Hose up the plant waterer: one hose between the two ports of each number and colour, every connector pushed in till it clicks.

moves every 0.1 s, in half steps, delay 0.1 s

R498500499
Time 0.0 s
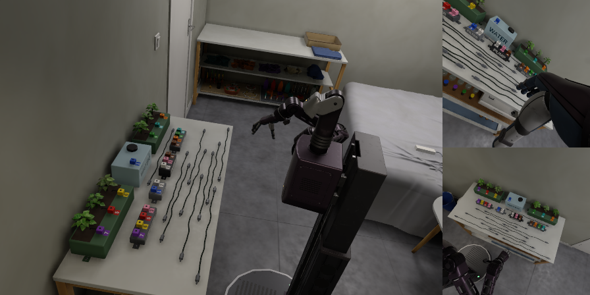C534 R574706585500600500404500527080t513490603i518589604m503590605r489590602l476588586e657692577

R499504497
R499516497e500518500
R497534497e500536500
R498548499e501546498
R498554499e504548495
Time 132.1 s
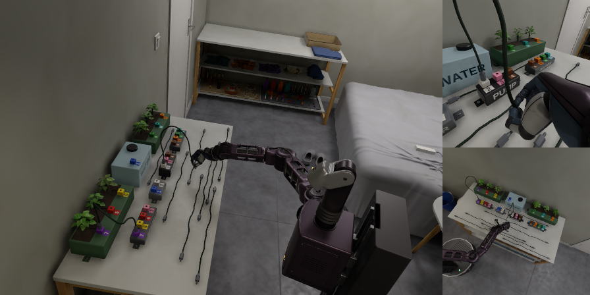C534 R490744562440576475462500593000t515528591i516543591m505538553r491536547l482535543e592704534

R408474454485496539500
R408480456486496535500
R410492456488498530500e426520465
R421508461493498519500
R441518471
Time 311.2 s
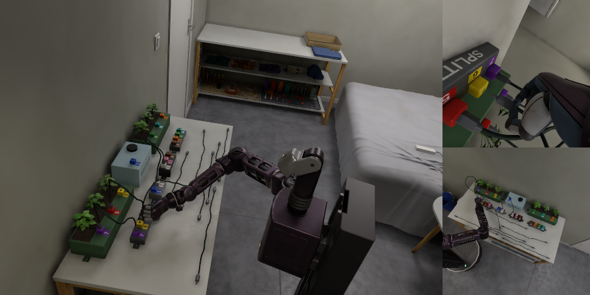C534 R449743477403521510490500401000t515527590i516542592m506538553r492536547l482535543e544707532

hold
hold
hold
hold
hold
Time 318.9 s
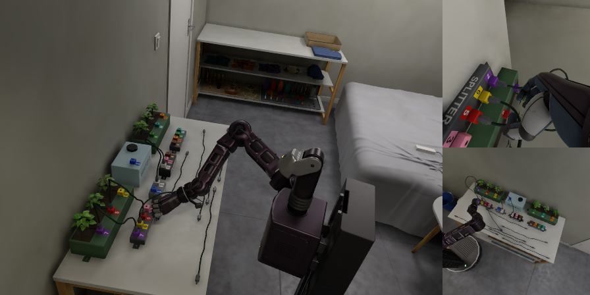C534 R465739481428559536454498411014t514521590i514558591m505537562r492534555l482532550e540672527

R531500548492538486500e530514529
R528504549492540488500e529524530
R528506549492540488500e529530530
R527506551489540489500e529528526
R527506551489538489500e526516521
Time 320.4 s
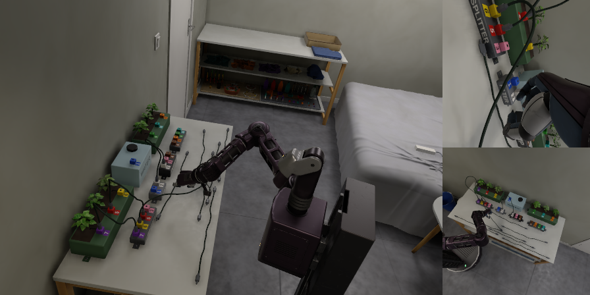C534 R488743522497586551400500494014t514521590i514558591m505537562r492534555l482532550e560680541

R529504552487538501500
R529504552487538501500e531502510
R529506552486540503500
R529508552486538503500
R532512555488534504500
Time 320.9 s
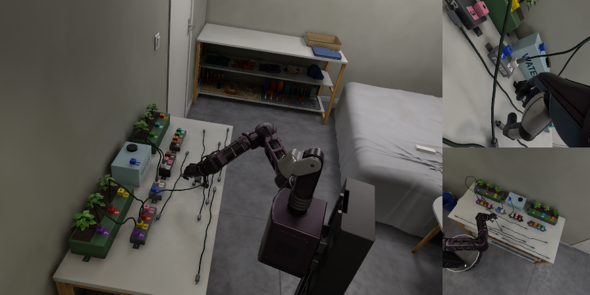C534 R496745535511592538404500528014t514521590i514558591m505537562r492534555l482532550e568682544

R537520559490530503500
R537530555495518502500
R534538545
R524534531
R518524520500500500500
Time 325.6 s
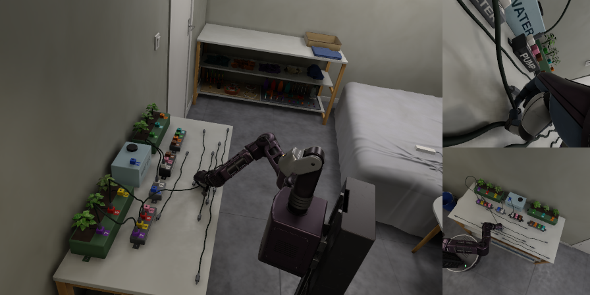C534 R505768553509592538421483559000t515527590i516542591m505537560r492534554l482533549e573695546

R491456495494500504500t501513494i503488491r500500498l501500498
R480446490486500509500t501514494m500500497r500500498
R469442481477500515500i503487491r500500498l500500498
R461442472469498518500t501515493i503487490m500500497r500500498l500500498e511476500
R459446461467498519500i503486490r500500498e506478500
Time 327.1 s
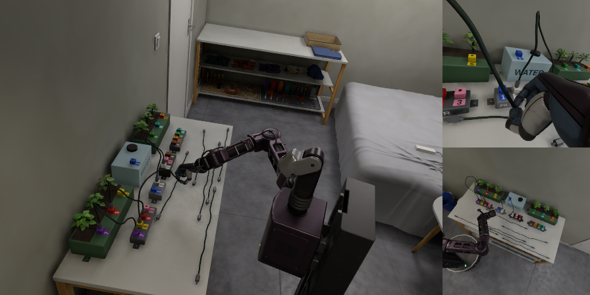C534 R482738521466590473426492567000t515528590i516542591m505538553r491535547l482535543e575689547

R468468434467502524500e482510497
R468468434466502526500e480514497
R468470434466502526500e474520494
R463468436468502526500
R456468442469504524500
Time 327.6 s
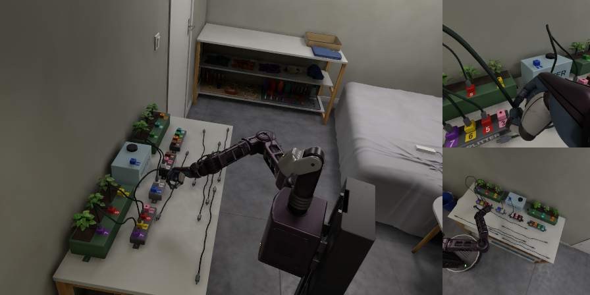C534 R472728502446567448429498570000t515528590i516542591m505538553r491535548l482535543e569692545

R442470467475504520500
R423476500484502513500
R413484535493502508500e457492483
R413494563497500503500
R418500578
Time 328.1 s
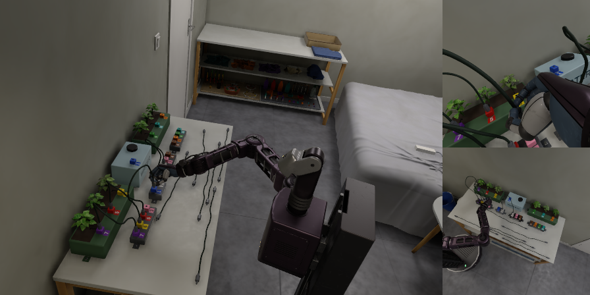C534 R454722501438550440430500572000t515528590i516542591m505538553r491535548l482535543e558696542

R421502583
R420508574
R419516554
R426520531
R441522503
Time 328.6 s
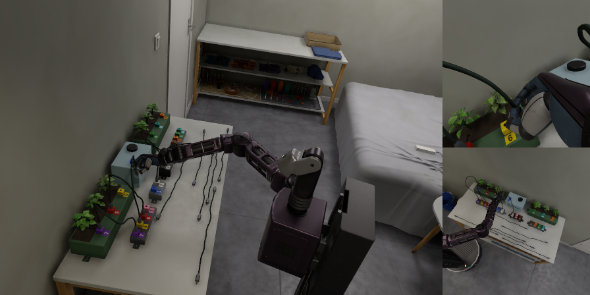C534 R436725517439550439430501571000t515528590i516542591m505538553r491535548l482535543e544689534

R458520486
R474520479
R484514485
hold
hold
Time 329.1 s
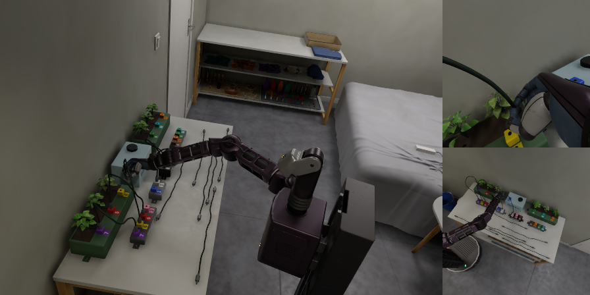C534 R425731515438550439430500571000t515528590i516542591m505538553r491535548l482535543e533688523

hold
hold
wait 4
R495506481492502503500
R487512467484502507500
R483518466482502508500
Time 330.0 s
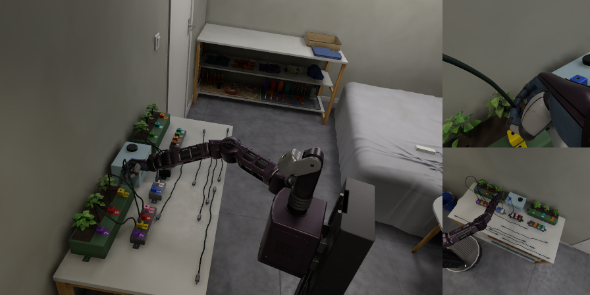C534 R424731513437547438430502572000t515528590i516542591m505538553r491535548l482535543e533691524

R486516471486500508500
R490516477490500505500
R493516484492502503500
R497508490
hold
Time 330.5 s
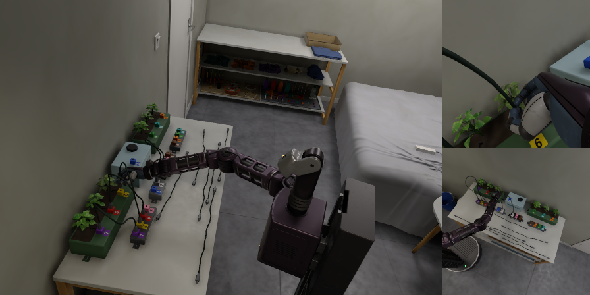C534 R421735507435538434431506572000t515528590i516542591m505538553r491535548l482535543e531702521

hold
hold
R501500498499498502500
R501502498
R501504498
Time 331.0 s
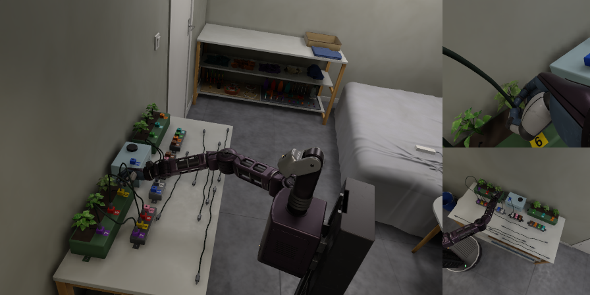C534 R421736507435537434430506572000t515528590i516542591m505538553r491535548l482535543e531703521

R501506496
R501508496
R501512496
R501512498
R503516499
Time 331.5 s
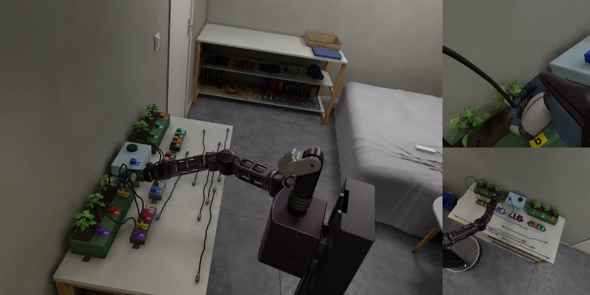C534 R421738507435536434430505572000t515528590i516542591m505538553r491535548l482535543e530704520

hold
hold
hold
hold
R499512497
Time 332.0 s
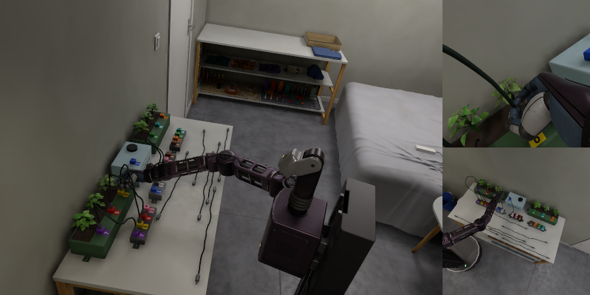C534 R421738507435536434430505572000t515528590i516542591m505538553r491535548l482535543e530705520

R496518499
R496522499
R496524499
R498526499
R498528499
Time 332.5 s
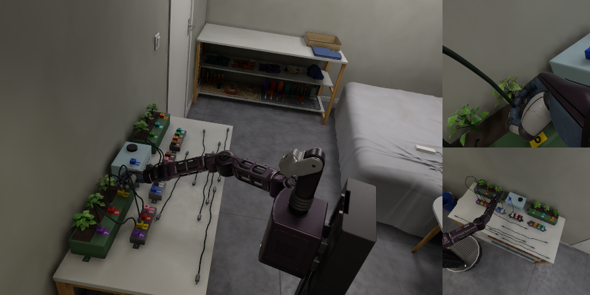C534 R421739507434536434430505571000t515528589i516541591m505538553r491535548l482535543e529704518

R500530500
R498530499
R497530501
R497530501
hold
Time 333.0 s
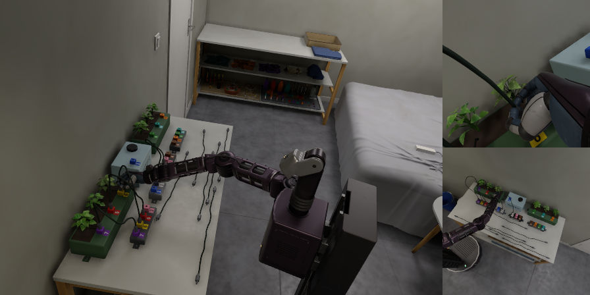C534 R421740507434536434430505572000t515528589i516541590m505538553r491535548l482535543e529705517

hold
hold
R501512498
R501504498
R501498498
R503496499
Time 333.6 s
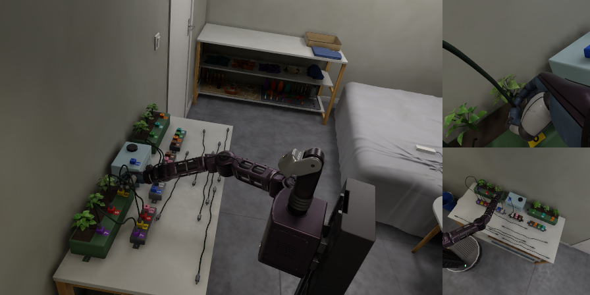C534 R421740507435537434430506572000t515528589i516542591m505538553r491535548l482535543e529705518

R501496498
hold
hold
R501502498
R499506497
R499508497
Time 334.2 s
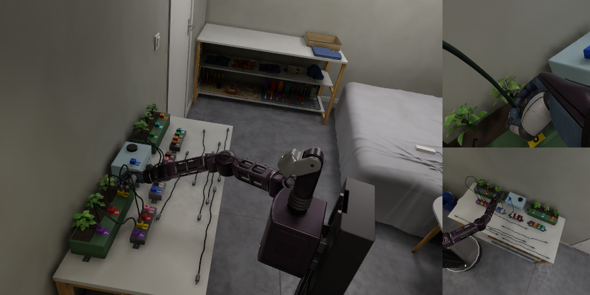C534 R421740507435537434430506572000t515528590i516542591m505538553r491535548l482535543e530705519

R499512497
R499514497
R499516497
R499518497
R499520497
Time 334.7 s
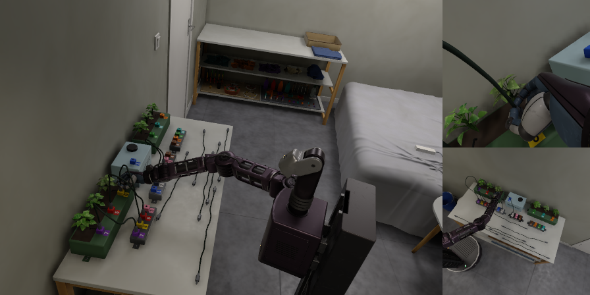C534 R421740507434536434430505572000t515528589i516541591m505538553r491535548l482535543e529705518

hold
hold
R499510497
R501502498
R501498498
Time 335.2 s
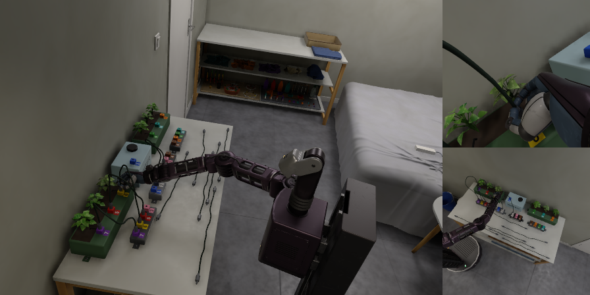C534 R421740507435536434430505572000t515528589i516542591m505538553r491535548l482535543e529705518

R503496499
hold
R501496498
hold
hold
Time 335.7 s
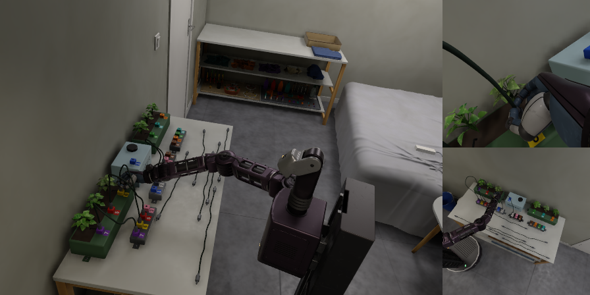C534 R421740507435537434430506572000t515528590i516542591m505538553r491535548l482535543e530705519

Rt502517491i504485488r500501499
Rt501512495i502491493m500500502r500500501l500499501
Rt500502499i499505499m500497504r500499505l500499503
Rt499494500i498515500m500499508l501499504
Rt500493501i498516500r500499506l501498505
Rt500492501i498513501
Rt500497501i499505501m500500502r500499503
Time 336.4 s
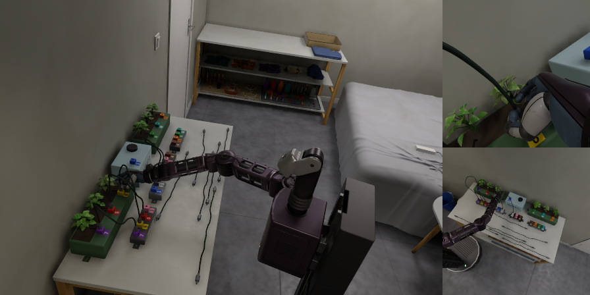C534 R421740507435537434431506572011t514522590i514556591m505536560r491534553l482533548e530705519

Ri500501500m500500502r500500502l500500502
R503498497m500500501l500500501
R510494506
R521490517
R535478533
